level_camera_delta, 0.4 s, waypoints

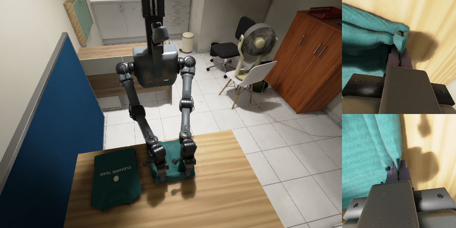R -43 1021 383, 9 94 -32, 19 -33 -93, 7. L 114 1022 414, 3 95 -32, 18 -32 -93, 8. Base. Camera 1838, 1 75 67, 100 -1 0

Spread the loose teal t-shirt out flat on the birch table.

R500499497498500499536 L501500497499500500536 B499500500
